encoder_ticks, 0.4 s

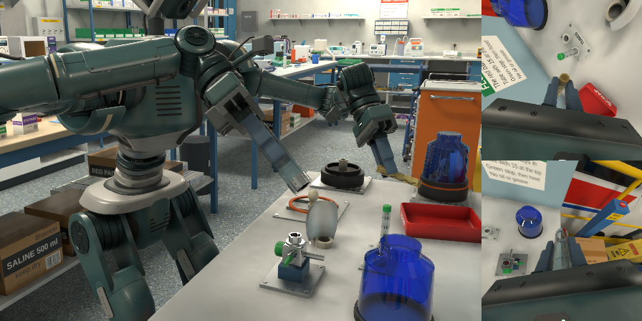R joints 100 59 -84 122 -123 77 -148, 529 -232 266, 76 -1 -65, 35 -83 43, 29. L joints 68 43 -59 108 -120 78 -76, 549 140 162, 52 -26 -81, -56 61 -56, 15. Torso joints 382. Base. Camera 875 -748 433, -60 75 -27, 78 62 0
3184,2725,1087,3434,649,2926,363,29,2821,2534,1375,3273,686,2940,1178,15,382,0,0,2048

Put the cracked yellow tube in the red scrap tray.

3184,2724,1087,3434,649,2926,363,22,2868,2609,1280,3206,652,2933,751,11,382,0,0,2048
